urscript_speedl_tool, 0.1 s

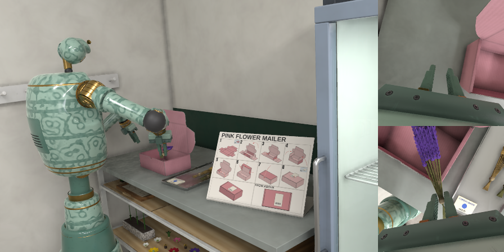R -176 503 1848, 3 97 26, 99 1 -16, 15. L -361 505 2194, 34 91 25, 60 0 -80, 26. Base. Camera 635, -2 20 98, 100 9 0

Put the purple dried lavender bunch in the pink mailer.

speedl(in_tool([0.227, 0.031, 0.079, 0.31, -0.02, -1.11]), a=5) # right
rq_move(228) # right
speedl(in_tool([0.000, 0.000, 0.000, 0.00, 0.00, 0.00]), a=5) # left
rq_move(194) # left
set_base([0.000, 0.000, 0.00])
